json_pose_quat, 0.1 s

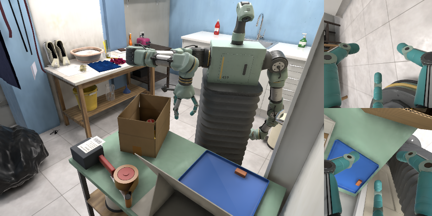R 380 -261 1033, -1 -4 -100, -91 41 -1, 78, tips 0 -47 147, 41 24 146, -40 23 146. L -311 293 454, -78 -12 -61, 19 88 -42, 80, tips 0 48 147, 41 -24 146, -42 -24 146. Base. Camera 1233 -235 1544, -86 -12 -50, -15 99 1
{"right": {"position": [0.380, -0.261, 1.033], "rotation": [0.013, 0.541, -0.841, 0.013], "gripper": 0.078, "thumb": [0.000, -0.047, 0.147], "index": [0.041, 0.024, 0.146], "middle": [-0.040, 0.023, 0.146]}, "left": {"position": [-0.311, 0.293, 0.454], "rotation": [0.414, -0.183, -0.878, 0.155], "gripper": 0.080, "thumb": [0.000, 0.048, 0.147], "index": [0.041, -0.024, 0.146], "middle": [-0.042, -0.024, 0.146]}, "base": [0.000, 0.000, 0.000]}

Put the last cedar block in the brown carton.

{"right": {"position": [0.418, -0.172, 1.000], "rotation": [0.007, 0.519, -0.855, 0.007], "gripper": 0.079, "thumb": [0.000, -0.048, 0.147], "middle": [-0.041, 0.023, 0.146]}, "left": {"position": [-0.311, 0.292, 0.454], "middle": [-0.042, -0.024, 0.147]}}
